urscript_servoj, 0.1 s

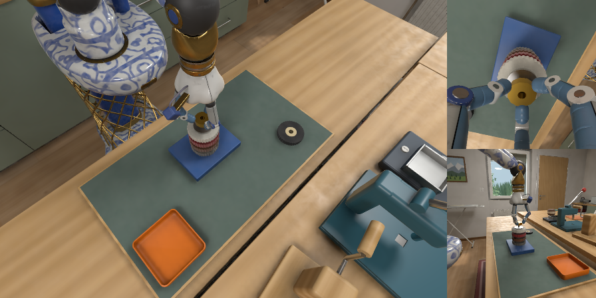R joints 6 23 10 98 -5 59 -162, 524 11 960, 1 0 -100, -98 21 -1, 30, tips 0 -22 146, 21 11 146, -19 12 146. Torso joints 491. Base. Camera 786 -190 1411, -33 35 -88, 69 72 2
servoj([0.1052, 0.4091, 0.1675, 1.7050, -0.0824, 1.0270, -2.8344])
rq_move(202)
set_thumb([0.000, -0.022, 0.146])
set_index([0.021, 0.011, 0.146])
set_middle([-0.019, 0.012, 0.146])
set_torso([0.491])
set_base([0.000, 0.000, 0.0000])

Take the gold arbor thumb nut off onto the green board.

servoj([0.1055, 0.4112, 0.1670, 1.7022, -0.0807, 1.0303, -2.8315])
rq_move(228)
set_thumb([0.000, -0.013, 0.142])
set_index([0.008, 0.005, 0.140])
set_middle([-0.009, 0.005, 0.141])
